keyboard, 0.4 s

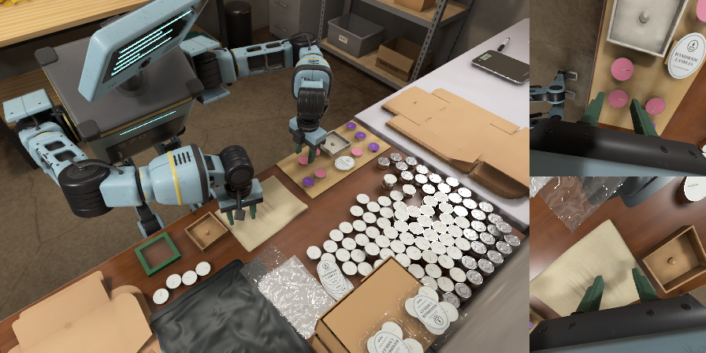R -76 753 504, -1 100 0, -95 -1 -31, 50. L 115 746 735, 0 100 1, 63 1 -77, 46. Base. Camera 789, -1 76 65, 100 2 0

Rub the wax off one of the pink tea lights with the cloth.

R> d1 f21 s1 L> d1 f16
